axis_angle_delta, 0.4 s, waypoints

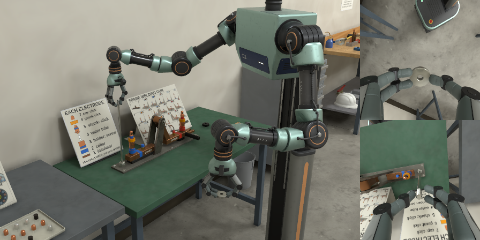R 617 -418 359, 0 0 -100, 92 38 0, 17, tips 0 -18 146, 12 16 147, -12 16 146. L 412 333 236, 0 0 -100, -86 51 0, 28, tips 0 25 130, 12 -21 131, -12 -20 131. Base. Camera 906 1332 940, -31 -88 -36, -94 33 -1

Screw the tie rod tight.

right position: 0.3 0.4 -0.1; rotation: 0.00 -0.01 1.00 52.4; gripper: 1.7; thumb: 0.0 0.0 0.0; index: 0.0 0.1 0.0; middle: 0.0 -0.1 0.0
left position: 0.0 0.0 0.0; rotation: -0.68 0.19 -0.70 0.6; gripper: 1.4; thumb: 0.0 -1.5 -0.7; index: 0.0 1.3 -0.6; middle: 0.0 1.3 -0.6
base: 0.0 0.0 0.1
